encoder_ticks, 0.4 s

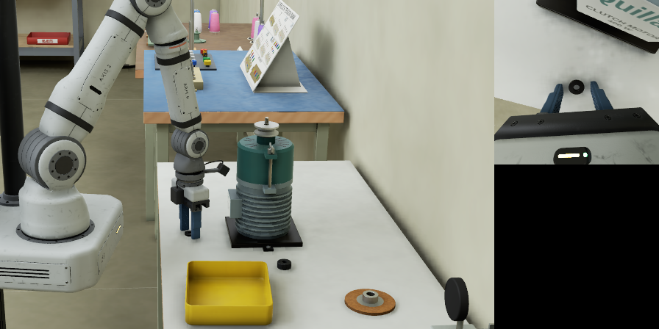R joints -40 29 139 -2 12 7, 323 220 733, 1 0 -100, 57 -82 1, 48. Torso joints 407. Base. Camera 558 -1609 1531, -5 95 -32, 100 6 3
1593,2374,3628,2031,2187,2123,48,407,0,0,2048

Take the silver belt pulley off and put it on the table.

1600,2234,3605,2044,2354,2132,72,407,0,0,2048
